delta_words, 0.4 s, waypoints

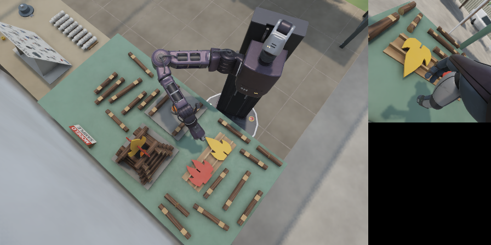R 77 1124 308, -2 100 2, 66 3 -75, 34, tips 13 16 104, 20 63 105, 5 63 105, -8 34 55, -18 33 50. Base. Camera 1225, 0 95 31, 100 0 0

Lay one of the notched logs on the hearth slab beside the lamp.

R right 93 down 14 near 128 tipnear 1 ccw 5 tipright 1 open 6t500496500i500503500m500503500r500500501l500500500 B500500500
